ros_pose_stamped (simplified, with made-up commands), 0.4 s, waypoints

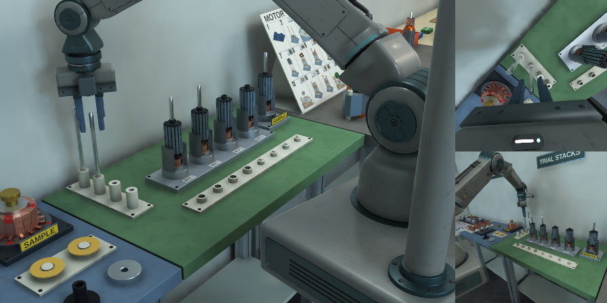R 628 256 945, 0 0 -100, -44 -90 0, 26. Camera -407 765 1407, 69 -58 -43, -65 -76 -1
pose: {position: {x: 0.6282, y: 0.2557, z: 0.9449}, orientation: {x: 0.974, y: -0.225, z: 0.001, w: 0.002}}
gripper: {position: 0.0262}

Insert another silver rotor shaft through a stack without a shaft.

pose: {position: {x: 0.6287, y: 0.2556, z: 0.9423}, orientation: {x: 0.974, y: -0.225, z: 0.001, w: 0.004}}
gripper: {position: 0.0002}
